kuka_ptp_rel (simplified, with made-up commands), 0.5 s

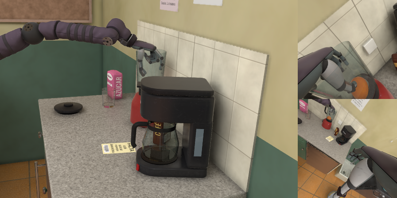R joints -23 3 -23 67 7 83 -44, 514 -337 1385, 0 0 -100, 77 64 0, 114, tips 15 -24 137, 21 109 141, 4 109 141, -13 110 136, -28 111 118. L joints 27 48 28 47 -67 36 34, 832 551 1170, 28 13 -95, -86 -40 -31, 36, tips 15 -6 139, 14 -80 141, 7 -34 79, -9 -32 69, -22 -32 62. Torso joints 582. Camera 1288 -831 1496, -30 90 -31, 94 33 4

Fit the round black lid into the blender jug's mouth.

L: PTP_REL {A1 -2.44, A2 -6.05, A3 -5.12, A4 2.56, A5 -3.80, A6 -7.60, A7 6.66}
L: GRIP(31.7)
L: SET_thumb({thumb_x 0.1, thumb_y 0.7, thumb_z 0.1})
L: SET_index({index_x 0.4, index_y 3.6, index_z 0.6})
